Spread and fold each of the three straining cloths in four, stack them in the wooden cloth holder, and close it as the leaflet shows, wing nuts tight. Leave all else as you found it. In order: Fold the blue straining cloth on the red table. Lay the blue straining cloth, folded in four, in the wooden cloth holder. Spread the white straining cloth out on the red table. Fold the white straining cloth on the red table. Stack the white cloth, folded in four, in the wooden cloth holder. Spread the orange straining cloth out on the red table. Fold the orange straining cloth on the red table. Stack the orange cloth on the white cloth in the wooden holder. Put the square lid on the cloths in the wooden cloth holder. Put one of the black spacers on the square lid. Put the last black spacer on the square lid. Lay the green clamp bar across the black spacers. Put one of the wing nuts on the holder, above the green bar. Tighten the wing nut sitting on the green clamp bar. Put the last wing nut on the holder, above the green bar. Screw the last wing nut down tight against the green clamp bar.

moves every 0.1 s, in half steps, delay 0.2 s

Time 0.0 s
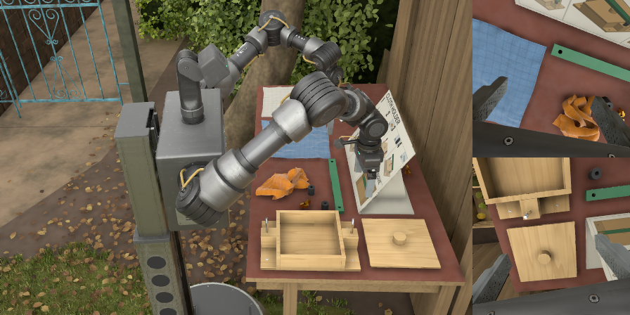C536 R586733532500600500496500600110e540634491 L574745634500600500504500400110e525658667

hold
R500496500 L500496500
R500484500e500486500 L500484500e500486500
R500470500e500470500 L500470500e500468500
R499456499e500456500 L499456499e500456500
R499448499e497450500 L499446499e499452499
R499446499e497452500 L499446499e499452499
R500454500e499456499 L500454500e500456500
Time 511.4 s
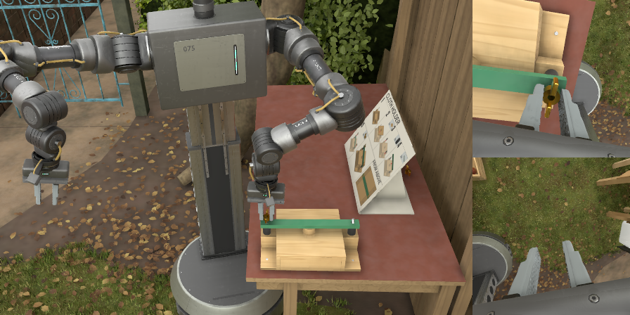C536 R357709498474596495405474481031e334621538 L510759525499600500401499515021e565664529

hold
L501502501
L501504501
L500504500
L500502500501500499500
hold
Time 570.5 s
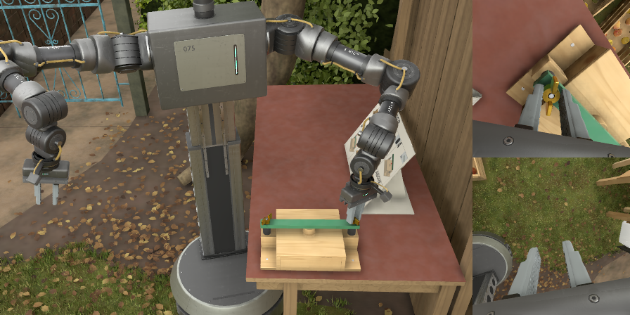C536 R358709498474596495405474481031e334621538 L578760520492600495415490448029e614667570

hold
L500500500503494497500
L500502500504488496500
L500502500506484494500
L501502501505484491500
L500502500505484491500
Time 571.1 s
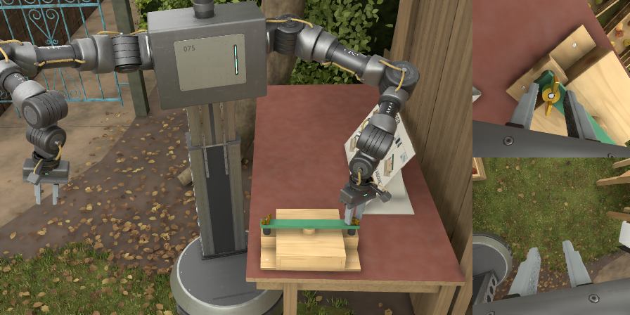C536 R358709498474596495405473481031e334621538 L578761520494600496417492445034e613668569

L500502500504484493500
hold
L501500501501496499500
hold
L499500501
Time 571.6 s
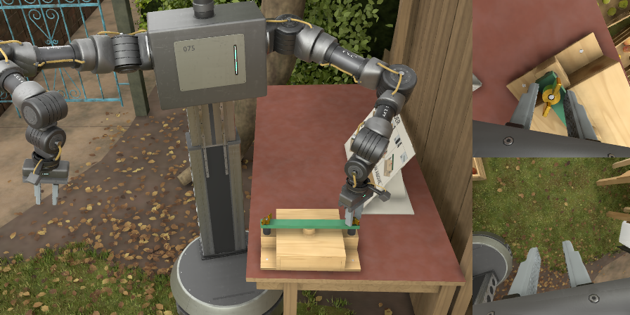C536 R357709498474596495405474481031e334621538 L578761520500600499425499434034e610668566

hold
L500500500500500500466
L500500500
hold
hold
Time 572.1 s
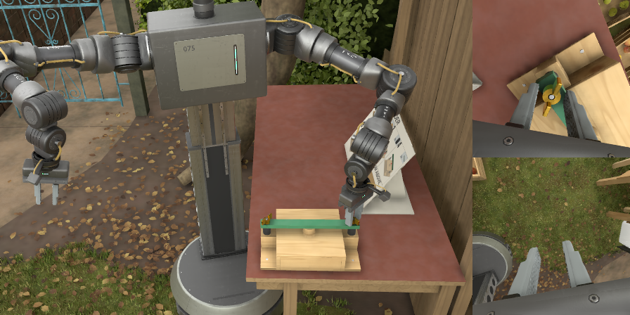C536 R357709498474596495405474481031e334621538 L578761520500600500425500434034e610668565

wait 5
L501502501
hold
hold
L501502501500522500500
L501502501500544500500
L500502500500570500500e500488494
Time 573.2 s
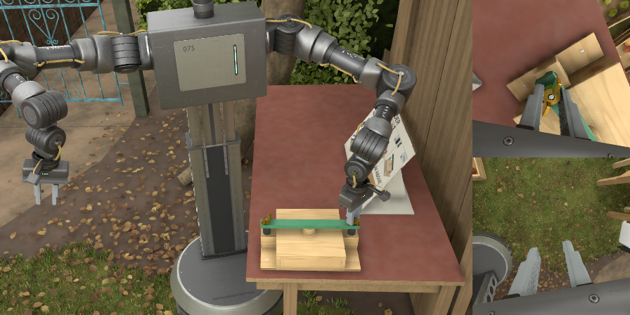C536 R357709498474596495405474481031e334621538 L578761520500600500424500435020e610668565

L500502500500590500500
L500502500500602500500
L500502500500602500500
L500502500500602500500e500484494
L500502500500602500500
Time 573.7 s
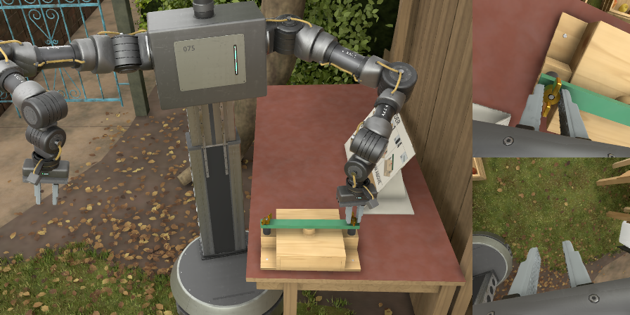C536 R357709498474596495405474481031e334621538 L578761520500600500400500502020e610666564

L500502500500602500500
L499502501500602500500
L499502501500602500500e498486493
L499502501500602500500
L499502501500602500500
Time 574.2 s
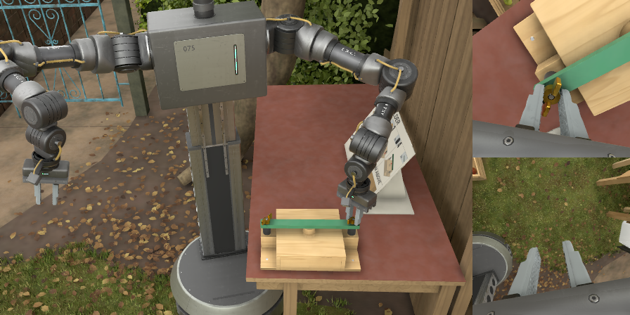C536 R358709498474596495405474481031e334621538 L578761520500600500440500580020e610663563

L499502501500602500500e497484492
L499502501500602500500
L499502501500602500500
L499502501500602500500
L499502501500602500500
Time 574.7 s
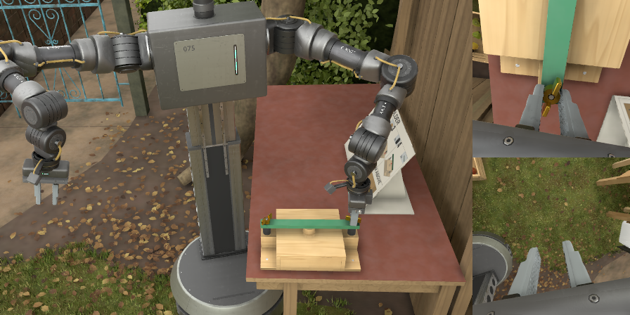C536 R357709498474596495405474481031e334621538 L578761520500600500527500596020e609659561

L499502501500604500500e494482489
L499502501500602500500
L500502503500602500500
L500502503500604500500
L500502503500602500500
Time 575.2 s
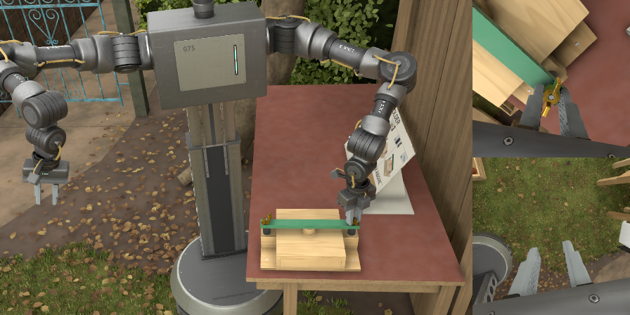C536 R357709498474596495405474481031e334621538 L578761520500600500593500537020e608655558

L500502503500602500500e500498500
L500502503500602500500
L500502503500602500500e501504501
L500502503500604500500
L500500503500602500500e500500500
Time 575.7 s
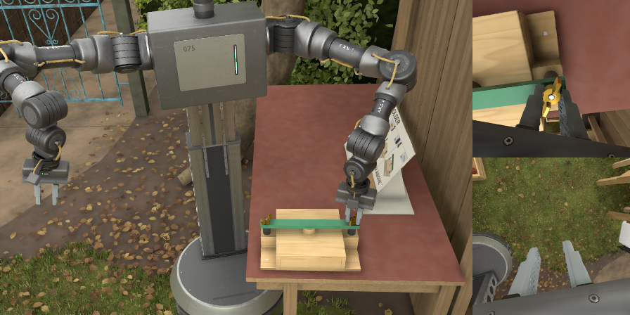C536 R357709498474596495405474481031e334621538 L578761520500600500586500449020e607653557

L500500503500602500500e503506506
L500500503500602500500
L501500501500602500500
L501500501500600500500
L501500501500582500500
